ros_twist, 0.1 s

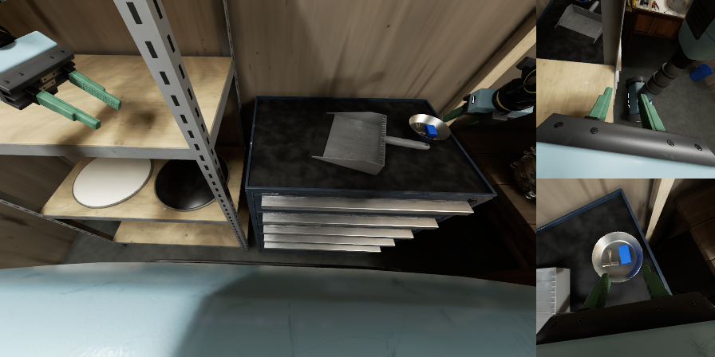R 561 -557 979, 50 -12 -86, -20 -98 2, 56. L 358 304 1135, -13 -76 -64, -98 17 0, 46. Camera 91 2 1339, 55 2 -83, 3 -100 0

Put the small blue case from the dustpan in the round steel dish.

right_twist: {linear: {x: -0.086, y: 0.013, z: 0.059}, angular: {x: 0.00, y: 0.00, z: 0.00}}
right_gripper: {position: 0.056}
left_twist: {linear: {x: 0.000, y: 0.000, z: 0.000}, angular: {x: 0.00, y: 0.00, z: 0.00}}
left_gripper: {position: 0.046}
